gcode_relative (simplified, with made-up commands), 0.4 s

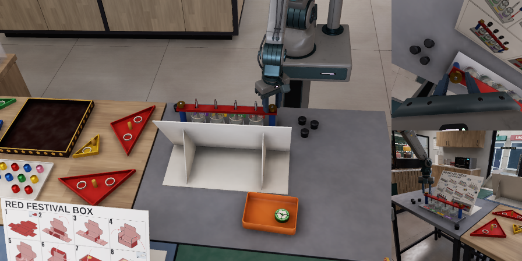R 456 -69 118, 0 0 -100, 60 -80 0, 39. Base. Camera 1677 3 1202, -69 -20 -69, -19 98 -10

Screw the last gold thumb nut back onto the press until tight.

G91 G1 X0.1 Y0.0 Z0.0 A0.4 B0.3 C51.2 S38.8
